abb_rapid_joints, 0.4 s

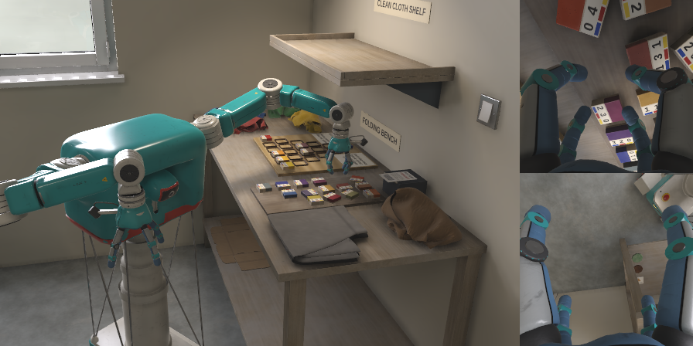R joints 87 81 -56 112 108 -102 -35, 419 -317 956, 0 1 -100, 0 100 1, 126, tips 0 -73 123, 72 0 123, 0 72 123, -72 0 123. L joints 95 107 -99 86 -72 82 -12, 387 627 874, 0 0 -100, 99 -13 0, 55, tips 0 34 123, 34 0 123, 0 -34 123, -34 0 123. Torso joints 297. Base. Camera 1366 -1002 1623, -59 71 -38, 77 64 1
T_ROB_R: MoveAbsJ [86.9,80.6,-55.5,112.2,108.0,-101.9,-35.4], vmax, fine, tool0;
T_ROB_R: g_MoveTo 126.1;
T_ROB_R: Set_thumb [0.0,-72.6,123.2];
T_ROB_R: Set_index [72.4,0.0,123.3];
T_ROB_R: Set_middle [0.0,72.4,123.3];
T_ROB_R: Set_ring [-72.4,0.0,123.3];
T_ROB_L: MoveAbsJ [95.2,107.1,-98.8,85.9,-72.1,81.7,-12.4], vmax, fine, tool0;
T_ROB_L: g_MoveTo 54.6;
T_ROB_L: Set_thumb [0.0,34.1,123.1];
T_ROB_L: Set_index [33.8,0.0,123.2];
T_ROB_L: Set_middle [0.0,-33.8,123.3];
T_ROB_L: Set_ring [-34.2,0.0,123.4];
Set_torso [297.3];
Set_base [0.0,0.0,0.0];

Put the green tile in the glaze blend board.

T_ROB_R: MoveAbsJ [87.0,80.6,-55.5,112.2,108.0,-102.0,-35.3], vmax, fine, tool0;
T_ROB_L: MoveAbsJ [100.5,94.4,-103.3,79.8,-70.1,80.3,2.4], vmax, fine, tool0;
T_ROB_L: Set_thumb [0.0,34.2,123.1];
T_ROB_L: Set_index [33.1,0.0,123.1];
T_ROB_L: Set_middle [0.0,-34.0,123.3];
T_ROB_L: Set_ring [-34.4,0.0,123.3];
